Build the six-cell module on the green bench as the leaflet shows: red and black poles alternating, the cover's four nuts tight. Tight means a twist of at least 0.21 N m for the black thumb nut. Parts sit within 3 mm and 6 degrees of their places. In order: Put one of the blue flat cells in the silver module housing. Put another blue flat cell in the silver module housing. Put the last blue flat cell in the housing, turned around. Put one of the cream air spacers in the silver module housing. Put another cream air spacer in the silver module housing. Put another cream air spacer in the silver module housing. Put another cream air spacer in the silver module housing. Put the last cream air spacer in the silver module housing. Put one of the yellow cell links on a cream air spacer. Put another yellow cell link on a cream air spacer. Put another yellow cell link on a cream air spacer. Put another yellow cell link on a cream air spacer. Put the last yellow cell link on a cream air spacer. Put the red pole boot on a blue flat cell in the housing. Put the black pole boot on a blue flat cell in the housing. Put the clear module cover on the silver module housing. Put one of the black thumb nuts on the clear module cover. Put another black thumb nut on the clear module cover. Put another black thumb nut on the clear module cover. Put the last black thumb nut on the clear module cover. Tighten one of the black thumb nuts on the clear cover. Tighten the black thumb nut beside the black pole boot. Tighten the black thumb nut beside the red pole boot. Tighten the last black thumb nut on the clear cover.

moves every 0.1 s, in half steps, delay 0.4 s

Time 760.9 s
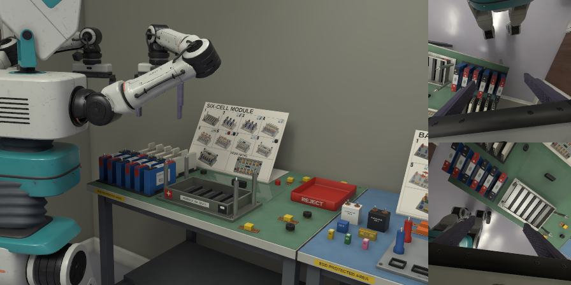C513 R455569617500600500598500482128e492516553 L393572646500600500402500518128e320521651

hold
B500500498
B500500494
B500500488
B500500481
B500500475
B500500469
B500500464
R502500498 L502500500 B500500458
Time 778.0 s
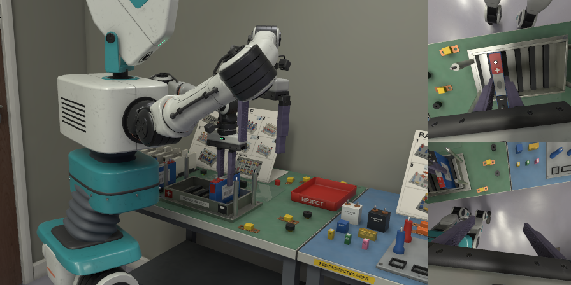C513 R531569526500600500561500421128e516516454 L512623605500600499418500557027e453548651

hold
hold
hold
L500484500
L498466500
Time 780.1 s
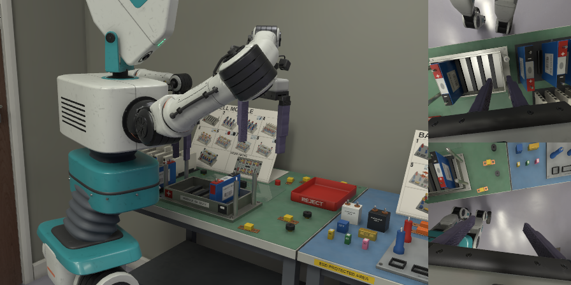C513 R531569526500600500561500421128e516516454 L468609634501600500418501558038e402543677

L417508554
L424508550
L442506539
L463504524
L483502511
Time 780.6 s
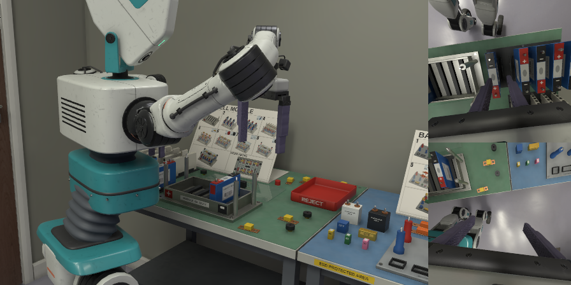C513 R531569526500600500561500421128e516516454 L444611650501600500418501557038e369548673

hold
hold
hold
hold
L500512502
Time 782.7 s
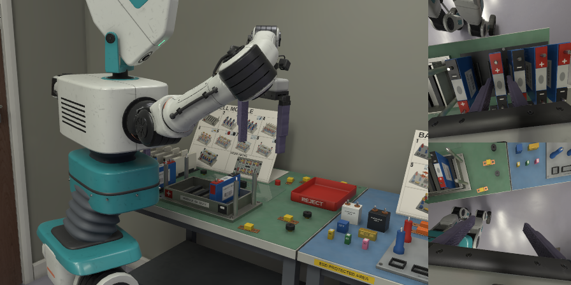C513 R531569526500600500561500421128e516516454 L433625657500600500418500557034e359552668

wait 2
L500486500
L500466500
L502436502
L502410500
L500398500
L500400500
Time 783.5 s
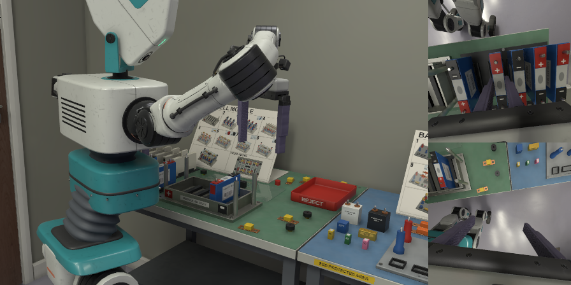C513 R531569526500600500561500421128e516516454 L433623657499600500418500557027e359552668

L502410500e512478505
L506418498e514474507
L517428489
L535442478
L558468463
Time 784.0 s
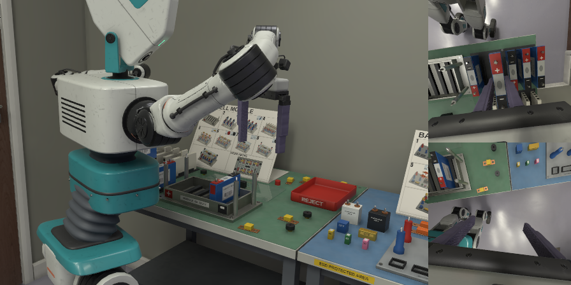C513 R531569526500600500561500421128e516515454 L433598657500600500418500557027e361547669

L576488450
L582498446
L583498446e595472511
L582498448e594468501
L582498448e596472495
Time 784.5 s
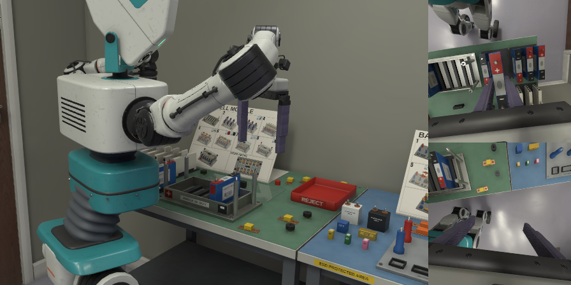C513 R531569526500600500561500421128e516516454 L445587650499600500418499557027e378539674

L582500446e596478489
L583500446e597482481
L582502448e591488478
L580506448e587490472
L576508450e581492468
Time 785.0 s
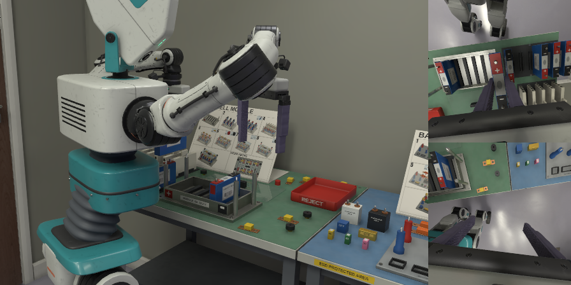C513 R531569526500600500561500421128e516515454 L470588633499600500418499557027e406532674

L572506454e572494466
L554502465e551496474
L533500478e529498483
L514496491
hold
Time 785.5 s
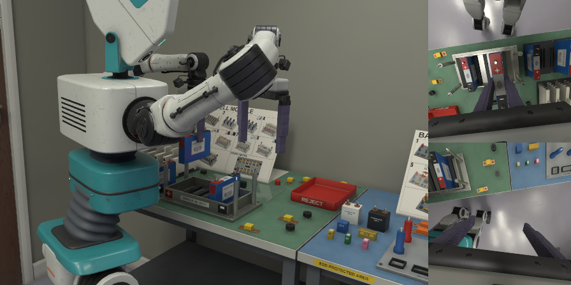C513 R531569526500600500561500421128e516515454 L489590621499600500418499557027e430530666

L500494502
hold
L500498500
L498516500
L498536500500502498500
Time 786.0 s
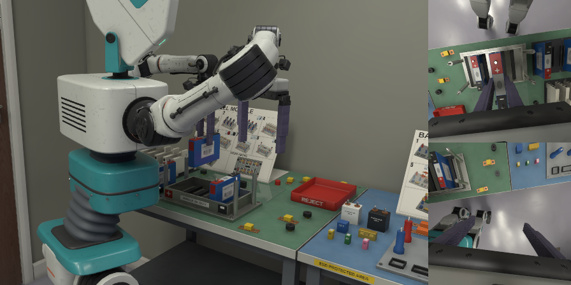C513 R531569526500600500561500421128e516516454 L494591618500600500418500557027e434530663

L498548500
L498550500500500500500
L500550500
L500548498
L500546498
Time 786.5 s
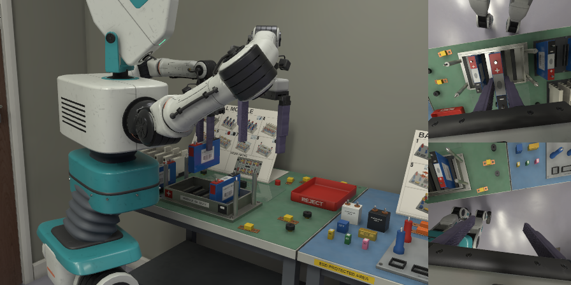C513 R531569526500600500561500421128e516516454 L494599618501600500418500558027e434534664

L498544500
L498540500
L500538500e504514500
L502532502e502508500
L500524500
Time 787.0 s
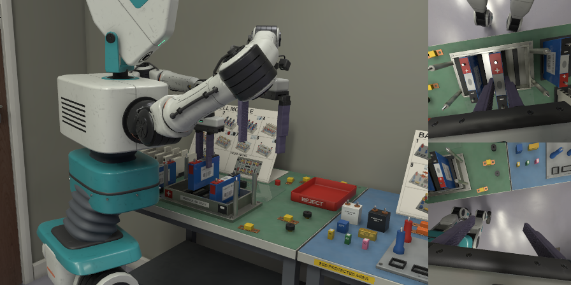C513 R531569526500600500561500421128e516516454 L494614618500600500418500558027e435541665

L500514500
L500512500500500500510
L500506500500500500508
L500502500
hold
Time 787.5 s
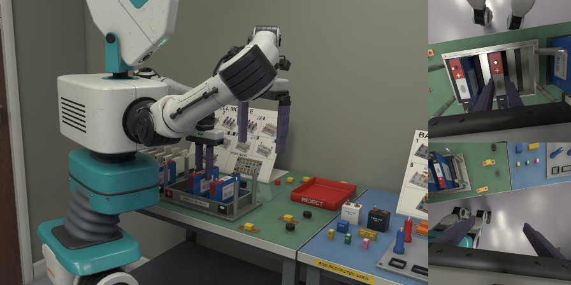C513 R531569526500600500561500421128e516516454 L494623618500600500418500557027e436545666

hold
hold
hold
hold
L500484500
L498464500
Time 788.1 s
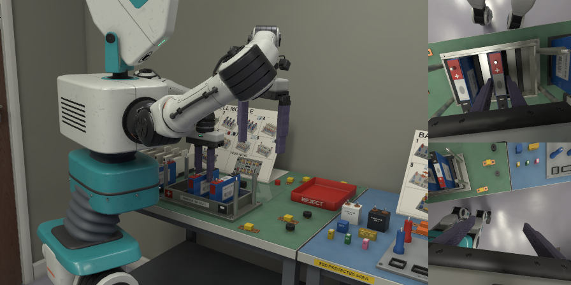C513 R531569526500600500561500421128e516516454 L494624618500600500418500557035e436545665

L494438502
L486420511500500500503
L461432526
L434458543
L418486554
L413502556e401504533
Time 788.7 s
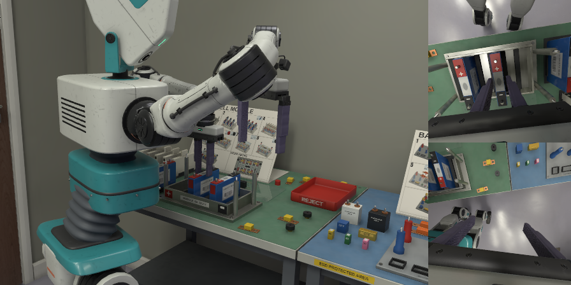C513 R531569526500600500561500421128e516516454 L492611619501600500418501557035e433539666

L413510556e395508527
L413510558e395512517
L413510558
L413510558
L413510556
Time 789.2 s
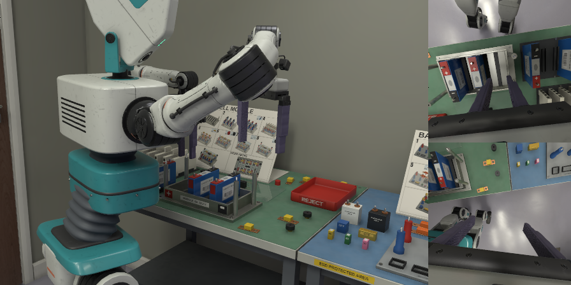C513 R531569526500600500561500421128e516516454 L473606631501600500418501557038e408539675

L413508556
L413508558
L413510558
L413510556
L413508556
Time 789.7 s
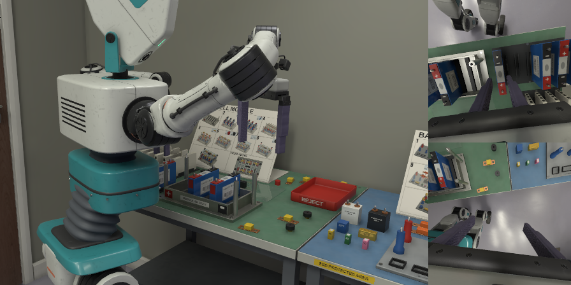C513 R531569526500600500561500421128e516516454 L449609647501600499418501558038e375545674

L417508556
L422508552
L440506539
L461504526e479514475
L483502513
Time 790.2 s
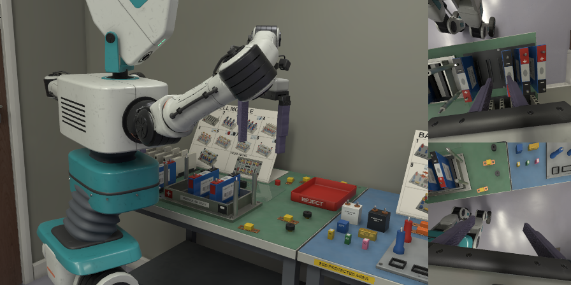C513 R531569526500600500561500421128e516516454 L425611663501600499418501558038e348552661

hold
hold
hold
hold
L502512500
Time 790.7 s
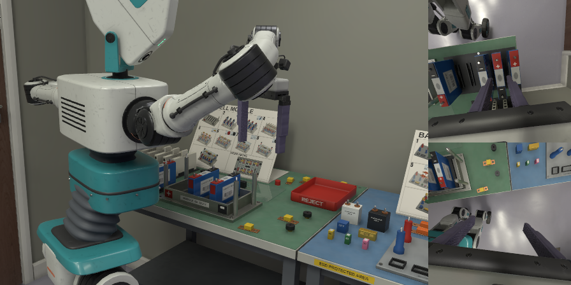C513 R531569526500600500561500421128e516516454 L413613671501600500418501558038e340555654

L502526502500498502500
L502538502
L500544500
L500540498
L500530500
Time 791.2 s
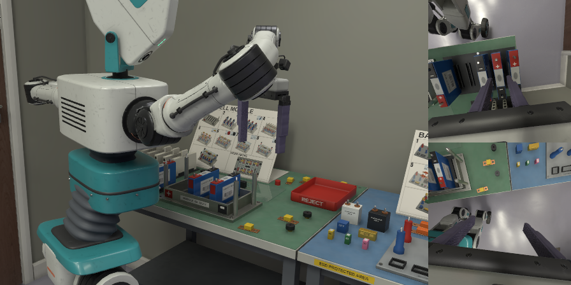C513 R531569526500600500561500421128e516516454 L414615671500600500418500557038e341555655

L500518502
L500510500
L500504500
hold
L500500500500500500462
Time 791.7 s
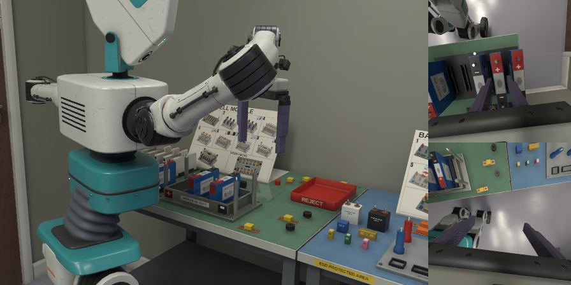C513 R531569526500600500561500421128e516516454 L414624671499600500418500557038e341554655

hold
hold
hold
hold
hold
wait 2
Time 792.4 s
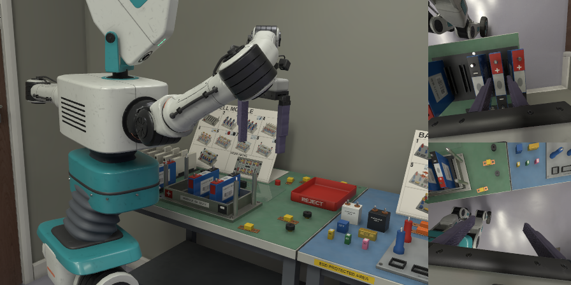C513 R531569526500600500561500421128e516516454 L414625671499600500418500557027e341554655

L500486500
L500466500
L502436502
L502410500
L502398500
L502400500
L500408500
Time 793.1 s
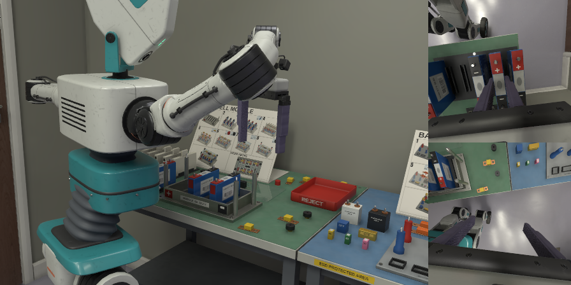C513 R531569526500600500561500421128e516516454 L413621671499600499418500557027e341554655

L504418498
L519430487
L541442474
L562464461
L580484450
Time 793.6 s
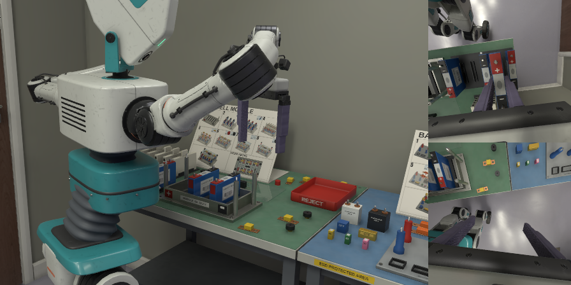C513 R531569526500600500561500421128e516515454 L414594671499600500418500557027e345552658

L585494444e574462538
L587494444500502498500e580460534
L585492444e588464530
L585494442e595468525
L587492444e599466517
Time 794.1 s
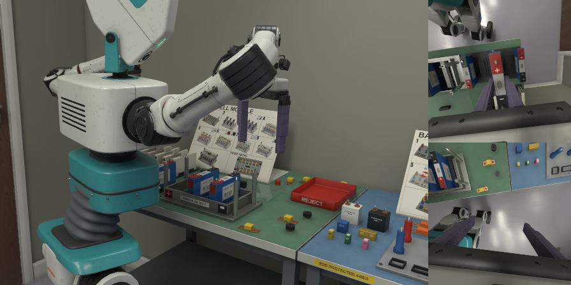C513 R531569526500600500561500421128e516515454 L429586661499600500418499557027e362545669

L587492444e601466509
L585492444e602468501
L585494446e600476495
L582504448e594480487
L572512454e581486484
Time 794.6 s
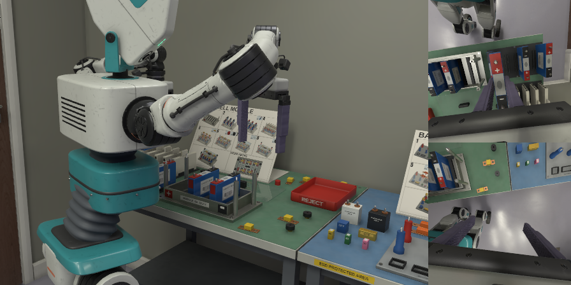C513 R531569526500600500561500421128e516515454 L455585644499600500418499557027e389535675

L547518472e552498490
L521522487e522508497
L506514498e502506502
hold
hold
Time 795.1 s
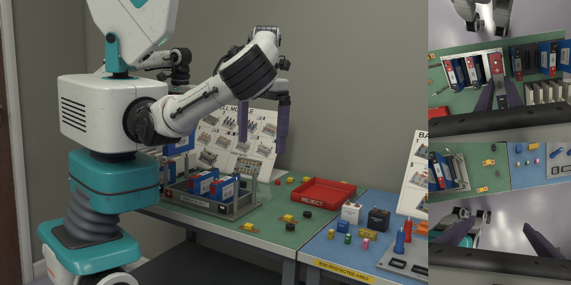C513 R531569526500600500561500421128e516515454 L474588632499600500418499557027e413531672

hold
L498516500
L498538500
L498550500
L500550500
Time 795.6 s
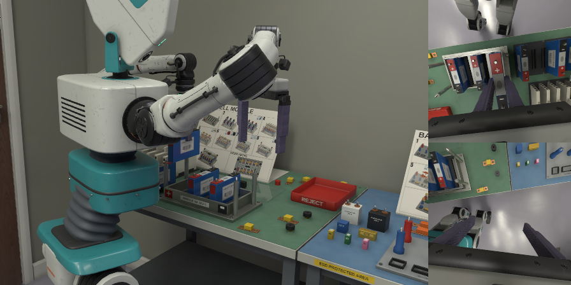C513 R531569526500600500561500421128e516516454 L476591631500600500418500557027e414532673

L500550498
L498548498
L498546500e502518502
L500544500e502516502
L500540500e502518502
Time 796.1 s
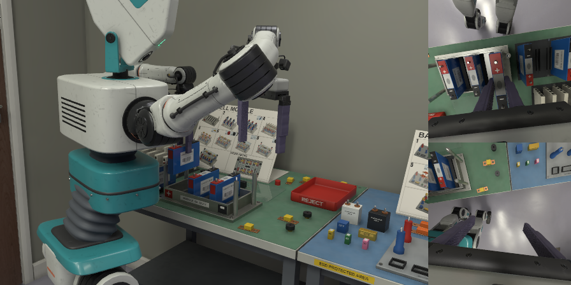C513 R531569526500600500561500421128e516516454 L475605631500600500418500557027e414539674

L500536498e502518502
L502534502e504512500
L502526502
L500514502
L500512502502498498510
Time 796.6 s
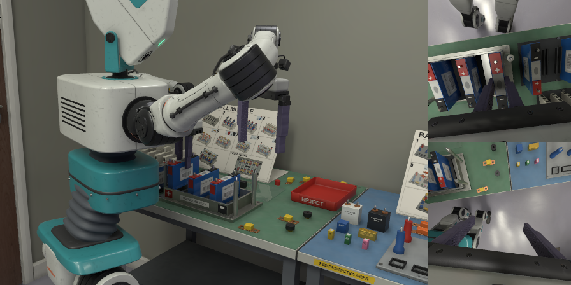C513 R531569526500600500561500421128e516515454 L475618631500600500418500557027e414545675

L500506502502498498508
hold
hold
hold
hold
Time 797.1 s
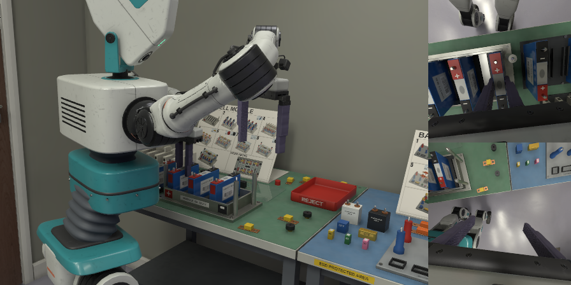C513 R531569526500600500561500421128e516516454 L475623631500600500418500557032e415547675

hold
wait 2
L500484500
L500464500
L494438502
L484420509500500502503
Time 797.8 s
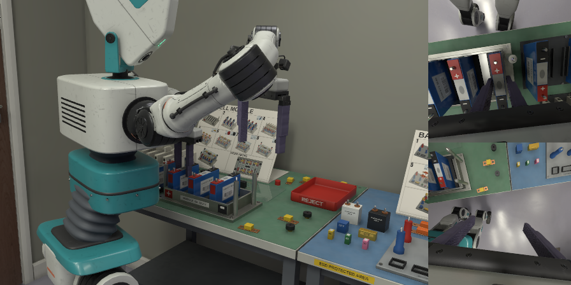C513 R531569526500600500561500421128e516516454 L475624631500600500418500557035e415547675

L457434524
L432466539500502500500
L420504546
L422530544e404518503
L441532531
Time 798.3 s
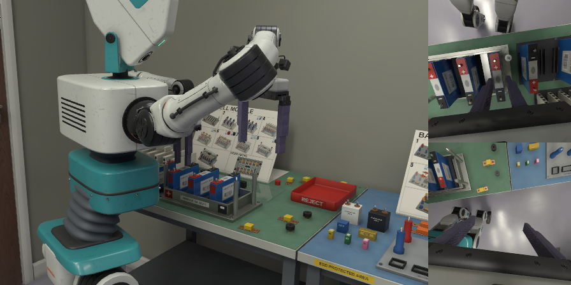C513 R531569526500600500561500421128e516516454 L473609633500600500418500557035e408540675

L465520520500500502500
L484510509
hold
L500500500
hold
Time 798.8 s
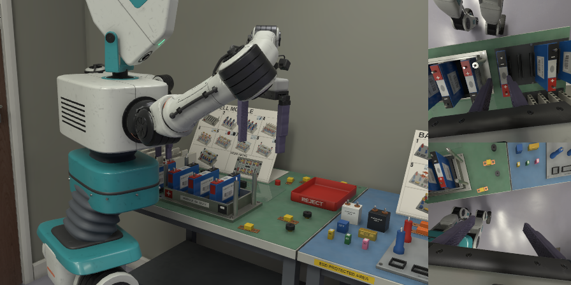C513 R531569526500600500561500421128e516516454 L453612643501600500418500557038e386545676

L500502500
L500512500
L500524500
L500538500500502500500
L500546500
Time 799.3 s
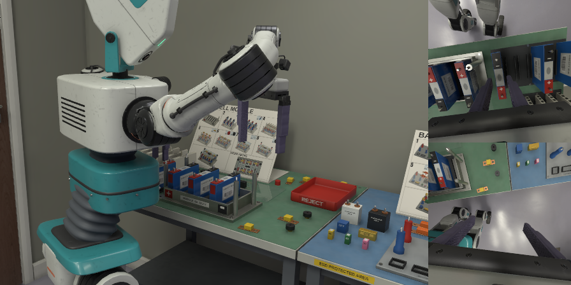C513 R531569526500600500561500421128e516516454 L453613644500600500418500557038e385545676

L500540500
L500530500
L500520500
L500510500
hold
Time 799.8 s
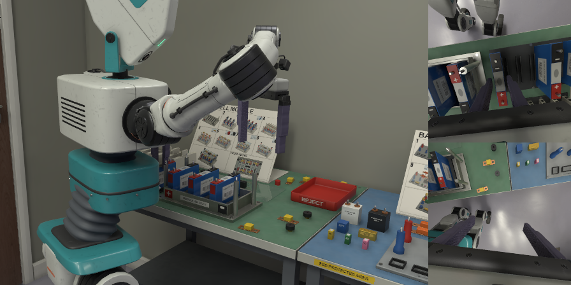C513 R531569526500600500561500421128e516516454 L453623644500600500419500558038e386549677

hold
L500500500500500500462
hold
hold
hold
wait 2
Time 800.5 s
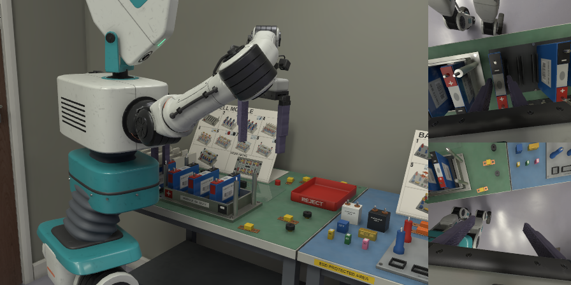C513 R531569526500600500561500421128e516516454 L453625644500600500419500558038e386550677

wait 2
L500486502
L500466502
L502436500
L500414498
L502398500e500458496
L502398500e500458496
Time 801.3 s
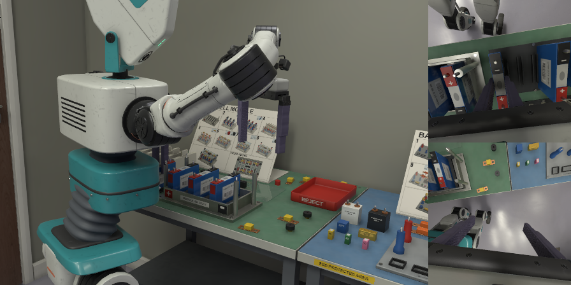C513 R531569526500600500561500421128e516516454 L453624644500600500419500558027e386549677

L502406500e502464496
L504418498e508472498
L521430485e530468499
L543442472e558464497
L568466457e586466494
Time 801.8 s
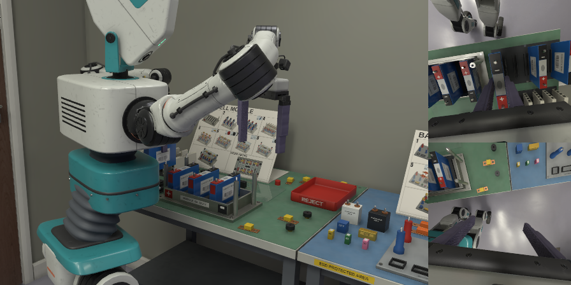C513 R531569526500600500561500421128e516516454 L453600644499600500419500558027e386539676

L585492444e603470487
L589504440e605478481
L591504440500498498500e603486475
L591502440e602486465
L591502440e594486459
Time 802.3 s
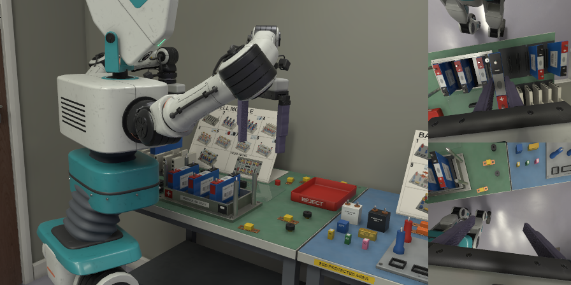C513 R531569526500600500561500421128e516515454 L464586636499600500419499558027e404531674

L591502442e592492452
L591502442e587494446
L591502440e583498440
L591502442e579504436
L589502444e573504430
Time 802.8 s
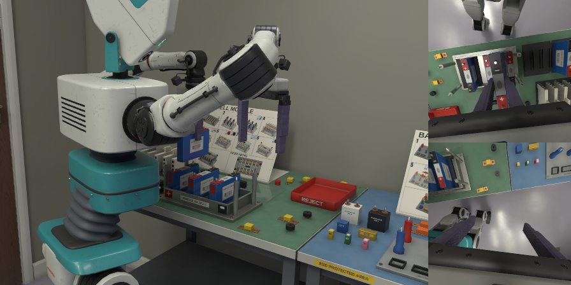C513 R531569526500600500561500421128e516515454 L492589618499600500418499557027e433528663

L583502446e563502429
L562500459e547504442
L541498476e528504463
L520496491e511500483
Le502498496
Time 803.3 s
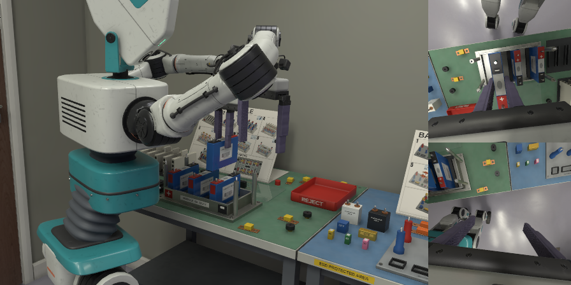C513 R531569526500600500561500421128e516515454 L514590603499600500418499557027e455528644

hold
hold
L500516500
L500538500
L500550500
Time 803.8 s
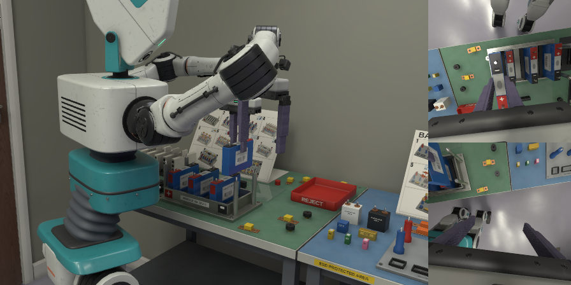C513 R531569526500600500561500421128e516516454 L521591598500600500418500557027e458529639

L500550502
L498550500
L498548500
L500546498
L500544500
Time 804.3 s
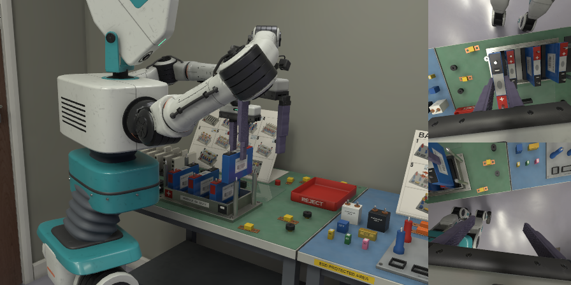C513 R531569526500600500561500421128e516516454 L522600599500600500418500557027e459534641

L500540500
L498536500
L500530500
L500524498
L500516500
